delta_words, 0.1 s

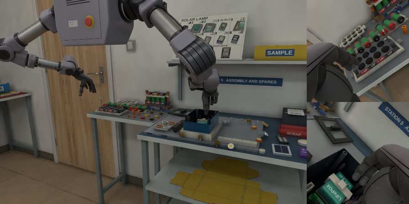R 259 324 1135, 3 99 12, 21 -12 97, 37, tips 15 21 124, 23 73 125, 5 73 126, -11 40 66, -27 38 59. L -427 273 1444, 0 100 0, -48 0 -88, 96, tips 15 12 123, 26 -105 124, 5 -106 125, -16 -106 122, -40 -102 103. Base. Camera 451, -1 23 97, 100 3 0

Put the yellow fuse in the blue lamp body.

R right 39 up 9 away 26 tipnear 2 ccw 9 tipleft 1 open 11t500494500i501506500m500505500r500500500l500500500 L right 0 tipaway 0t500500500 B500500500
